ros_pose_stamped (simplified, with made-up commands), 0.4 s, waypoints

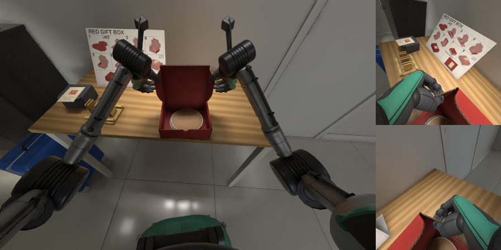R 609 -172 957, 58 43 -70, 33 -90 -28, 0, tips 15 40 123, 21 52 124, 4 55 124, -12 56 121, -28 53 109. L 626 52 957, 49 -53 -69, -50 -82 28, 0, tips 16 -41 123, 22 -53 124, 5 -56 124, -13 -57 122, -27 -54 110. Base. Camera 156 -10 1246, 63 -9 -77, -12 -99 2
right_pose: {position: {x: 0.6094, y: -0.1715, z: 0.9571}, orientation: {x: -0.914, y: -0.108, z: -0.338, w: 0.195}}
right_gripper: {position: 0.0000}
right_thumb: {thumb_x: 0.0148, thumb_y: 0.0397, thumb_z: 0.1232}
right_index: {index_x: 0.0205, index_y: 0.0524, index_z: 0.1239}
right_middle: {middle_x: 0.0038, middle_y: 0.0551, middle_z: 0.1244}
right_ring: {ring_x: -0.0125, ring_y: 0.0556, ring_z: 0.1213}
right_little: {little_x: -0.0277, little_y: 0.0534, little_z: 0.1095}
left_pose: {position: {x: 0.6261, y: 0.0517, z: 0.9571}, orientation: {x: 0.898, y: -0.199, z: 0.321, w: 0.225}}
left_gripper: {position: 0.0000}
left_thumb: {thumb_x: 0.0159, thumb_y: -0.0410, thumb_z: 0.1231}
left_index: {index_x: 0.0217, index_y: -0.0534, index_z: 0.1239}
left_middle: {middle_x: 0.0046, middle_y: -0.0563, middle_z: 0.1244}
left_ring: {ring_x: -0.0130, ring_y: -0.0569, ring_z: 0.1221}
left_little: {little_x: -0.0272, little_y: -0.0539, little_z: 0.1096}
base: {forward: 0.0000, left: 0.0000, turn_left: 0.000}

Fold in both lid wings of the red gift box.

right_pose: {position: {x: 0.6085, y: -0.1576, z: 0.9539}, orientation: {x: -0.907, y: 0.045, z: -0.375, w: 0.185}}
right_thumb: {thumb_x: 0.0190, thumb_y: 0.0636, thumb_z: 0.1127}
right_index: {index_x: 0.0204, index_y: 0.0416, index_z: 0.1191}
right_middle: {middle_x: 0.0039, middle_y: 0.0494, middle_z: 0.1220}
right_ring: {ring_x: -0.0122, ring_y: 0.0525, ring_z: 0.1203}
right_little: {little_x: -0.0277, little_y: 0.0541, little_z: 0.1094}
left_pose: {position: {x: 0.6241, y: 0.0395, z: 0.9551}, orientation: {x: 0.907, y: -0.043, z: 0.359, w: 0.215}}
left_gripper: {position: 0.0001}
left_thumb: {thumb_x: 0.0182, thumb_y: -0.0633, thumb_z: 0.1127}
left_index: {index_x: 0.0200, index_y: -0.0429, index_z: 0.1191}
left_middle: {middle_x: 0.0047, middle_y: -0.0496, middle_z: 0.1215}
left_ring: {ring_x: -0.0118, ring_y: -0.0523, ring_z: 0.1205}
base: {forward: -0.0001, left: 0.0000, turn_left: 0.000}
